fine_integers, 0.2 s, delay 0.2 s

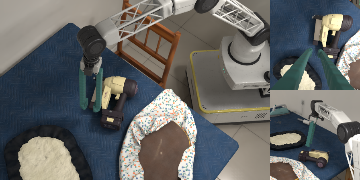R 1009 489 912, 9 14 -99, -96 29 -5, 31. Camera 897 1304 2419, -6 -50 -86, -100 8 2
100864,48861,91190,-17805,23895,920,3092

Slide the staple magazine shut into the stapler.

98689,47897,95419,-17823,23927,969,6992
